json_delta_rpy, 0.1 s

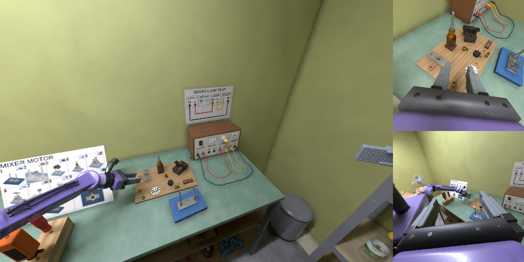R 321 -211 1365, 21 98 -7, 98 -21 1, 94. L 556 439 940, 71 -41 -57, -50 -87 0, 38. Base. Camera 138 20 1510, 85 19 -50, 22 -98 0

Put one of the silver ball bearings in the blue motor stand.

{"left": {"position": {"x": -0.2, "y": -0.8, "z": -13.6}}}
